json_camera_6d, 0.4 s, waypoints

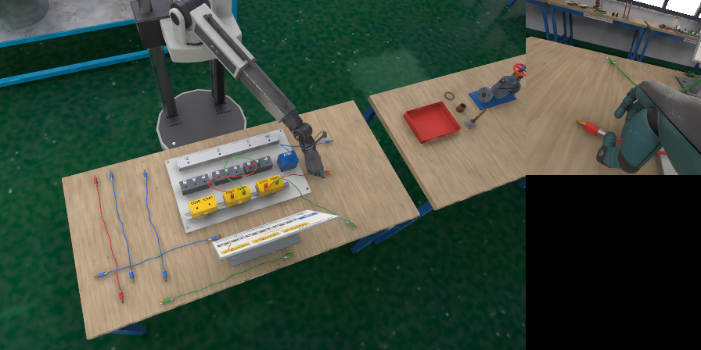R 280 -20 1649, 36 38 85, 15 88 -45, 9, tips 17 28 104, 17 68 105, 7 36 86, -8 31 78, -18 32 69. Base. Camera 2276, 9 -43 -90
{"arm": {"position": [0.280, -0.020, 1.649], "rotation": [0.921, -0.294, -0.256, 0.154, 0.878, -0.453], "gripper": 0.009, "thumb": [0.017, 0.028, 0.104], "index": [0.017, 0.068, 0.105], "middle": [0.007, 0.036, 0.086], "ring": [-0.008, 0.031, 0.078], "little": [-0.018, 0.032, 0.069]}, "base": [0.000, 0.000, 0.000]}

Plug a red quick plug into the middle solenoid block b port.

{"arm": {"position": [0.292, -0.019, 1.656], "rotation": [0.927, -0.261, -0.270, 0.115, 0.881, -0.458], "gripper": 0.010, "thumb": [0.017, 0.028, 0.104], "index": [0.018, 0.068, 0.105], "middle": [0.007, 0.036, 0.086], "ring": [-0.008, 0.031, 0.077], "little": [-0.018, 0.032, 0.071]}, "base": [0.000, 0.000, 0.000]}
